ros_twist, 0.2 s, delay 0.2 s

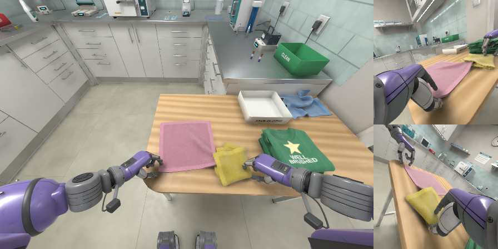R 308 -235 837, 16 14 -98, 75 63 21, 17, tips 15 25 124, 15 69 126, 6 44 73, -10 40 66. L 327 110 825, 8 -47 -88, -88 38 -29, 14, tips 15 -26 124, 15 -67 125, 6 -43 75, -10 -40 66. Base. Head 0 52. Camera 161 0 1308, 62 0 -78, 0 -100 0

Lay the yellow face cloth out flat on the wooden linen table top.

right_twist: {linear: {x: -0.006, y: -0.008, z: 0.060}, angular: {x: -0.11, y: 0.11, z: 0.00}}
right_gripper: {position: 0.020}
right_thumb: {thumb_x: 0.000, thumb_y: -0.005, thumb_z: 0.000}
right_index: {index_x: 0.000, index_y: 0.000, index_z: 0.000}
right_middle: {middle_x: 0.000, middle_y: 0.000, middle_z: 0.000}
right_ring: {ring_x: 0.000, ring_y: 0.000, ring_z: 0.000}
left_twist: {linear: {x: -0.028, y: 0.035, z: 0.051}, angular: {x: 0.13, y: 0.11, z: -0.18}}
left_gripper: {position: 0.018}
left_thumb: {thumb_x: 0.000, thumb_y: 0.000, thumb_z: 0.000}
left_index: {index_x: 0.000, index_y: 0.000, index_z: 0.000}
left_middle: {middle_x: 0.000, middle_y: 0.000, middle_z: 0.000}
left_ring: {ring_x: 0.000, ring_y: 0.000, ring_z: 0.000}
cmd_vel: {linear: {x: 0.000, y: 0.000}, angular: {z: 0.00}}
head: {pan: 0.00, tilt: 0.00}
